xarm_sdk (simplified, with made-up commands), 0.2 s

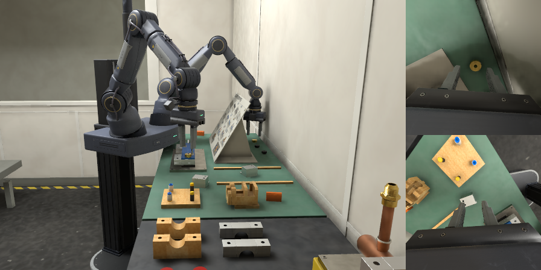R 475 -312 162, 0 0 -100, -100 9 0, 34. L 467 400 49, 0 0 -100, 100 1 0, 54. Base. Camera 1017 -1212 449, -46 86 -24, 88 47 0
right.set_servo_cartesian([475.0, -311.8, 161.5, 179.8, 0.1, -95.2])
right.set_gripper_position(261)
left.set_servo_cartesian([466.7, 399.7, 49.1, -179.9, 0.0, 90.5])
left.set_gripper_position(415)
base.move(0.0, 0.0, 0.0)

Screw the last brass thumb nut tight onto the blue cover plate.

right.set_servo_cartesian([475.0, -311.8, 161.6, 179.8, 0.1, -95.2])
left.set_servo_cartesian([465.4, 399.9, 22.2, -180.0, -0.1, 90.5])
base.move(0.0, 0.1, 0.0)
